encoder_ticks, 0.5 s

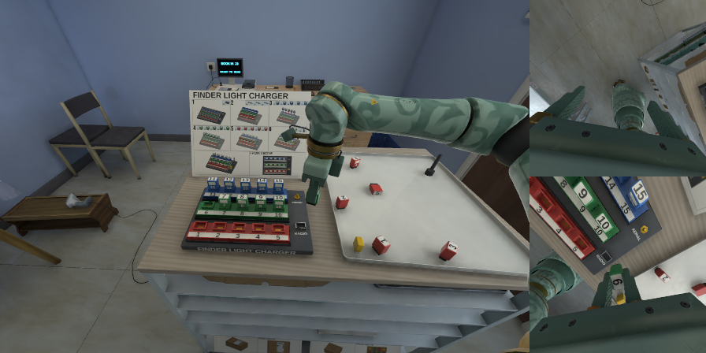R joints 109 58 -95 112 -120 110 -25, 461 -272 127, 0 1 -100, 69 -72 0, 19. L joints -10 108 37 119 153 -119 99, 379 377 232, 0 0 -100, 34 -94 -1, 110. Torso joints 282. Base. Head -21 39. Camera 169 -31 469, 73 -28 -62, -36 -93 0
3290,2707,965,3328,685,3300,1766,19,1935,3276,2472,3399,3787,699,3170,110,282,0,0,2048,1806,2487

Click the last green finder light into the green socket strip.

3300,2415,978,3088,717,3305,1683,0,1935,3275,2472,3399,3787,699,3169,110,282,0,0,2048,1806,2487
